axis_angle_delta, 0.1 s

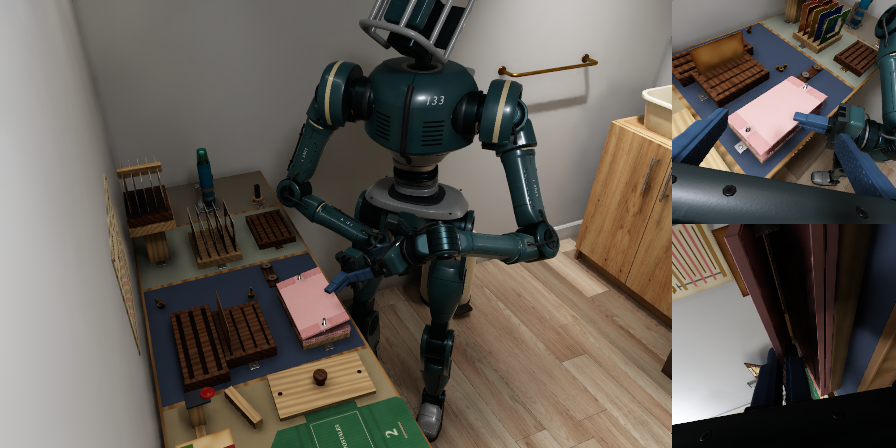R 372 -112 63, 94 -31 -16, -13 13 -98, 5. L 427 2 223, -7 -82 -57, -99 14 -7, 110. Base. Camera 1362 322 980, -77 -32 -55, -38 92 -1

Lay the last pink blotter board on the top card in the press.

right position: -0.1 -0.1 -0.2; rotation: 0.66 0.75 -0.02 1.3; gripper: 0.0
left position: 0.0 0.0 0.0
base: 0.0 0.0 0.0
